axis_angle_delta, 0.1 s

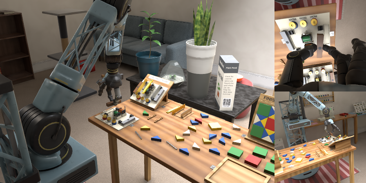R 622 339 97, 2 9 -100, 17 98 9, 16, tips 0 -22 176, 30 105 171, 0 17 178, -30 106 171. Base. Camera -212 -713 754, 64 65 -41, 71 -71 -2

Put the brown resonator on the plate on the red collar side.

position: -1.2 3.4 -2.3; rotation: 0.06 0.00 1.00 8.6; gripper: 0.1; thumb: 0.0 0.4 -0.1; index: 0.0 0.0 0.0; middle: 0.0 -0.7 -0.2; ring: 0.0 0.0 0.0
base: 0.0 0.0 0.0
